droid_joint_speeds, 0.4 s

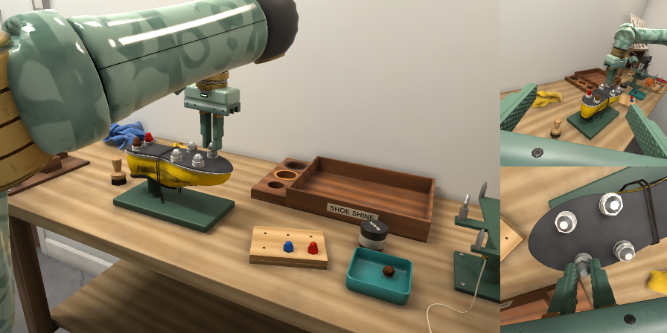R joints 115 13 -107 74 -103 95 -152, 581 -59 924, 1 0 -100, -3 100 0, 17. L joints -19 29 63 142 -83 75 -60, 349 336 1055, 75 -65 -7, -65 -76 -1, 110. Torso joints 238. Base. Camera -1 -551 1189, 76 52 -38, 57 -82 3

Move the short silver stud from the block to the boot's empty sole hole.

[-0.04, 0.00, -0.01, -0.02, -0.01, -0.03, 0.00, 1.00, 0.00, 0.01, -0.01, 0.00, -0.01, -0.01, 0.01, 0.00, 0.000, 0.000, 0.000, 0.000]
